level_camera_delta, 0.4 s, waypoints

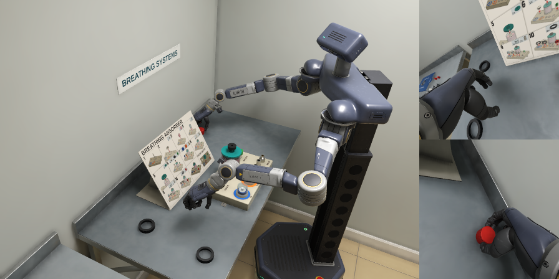R -21 1080 1709, 0 100 0, -97 0 -23, 38, tips 15 20 124, 24 73 125, 6 73 125, -10 41 64, -21 40 58. L -15 1000 998, 0 100 0, 100 0 -2, 53, tips 15 -12 124, 23 -80 125, 6 -81 126, -10 -40 66, -21 -39 60. Base. Camera 1928, 2 56 83, 100 -3 0

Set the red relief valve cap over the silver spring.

R502491498500499500484t502518496i499490498m499490497r500500496l500501496 L500500500500500500499t500500500i500500500m500499500r500500499l500500500 B500500500
